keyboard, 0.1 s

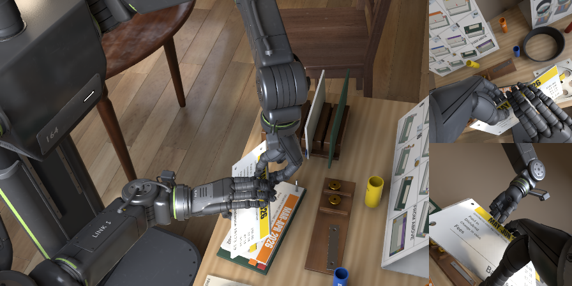R -21 743 542, 74 68 3, 68 -74 -1, 81, tips 13 -18 99, 17 97 100, 3 95 102, -11 95 100, -24 88 85. L 7 699 570, -63 77 -2, -77 -63 -4, 13, tips 12 -28 104, 19 -53 105, 5 -54 105, -8 -34 50, -18 -33 45. Base. Camera 915, -9 72 68, 99 12 0

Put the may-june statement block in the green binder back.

R> i1 L> d1 r1 index 0 1 0 middle 1 1 0
